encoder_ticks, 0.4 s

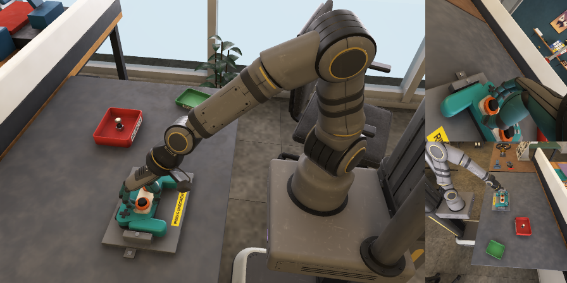R joints 135 -11 147 125 33 11 -32, 470 113 940, 0 -1 -100, 96 27 -1, 38, tips 13 14 104, 20 65 105, 5 64 105. Torso joints 546. Base. Camera 263 524 1560, 8 -71 -70, -99 -13 1
3582,1926,3717,3470,2428,2173,1679,38,13,14,104,20,65,105,5,64,105,546,0,0,2048

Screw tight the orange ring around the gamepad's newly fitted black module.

3679,1894,3743,3432,2772,2333,1133,38,13,14,104,20,64,105,6,65,105,546,0,0,2048
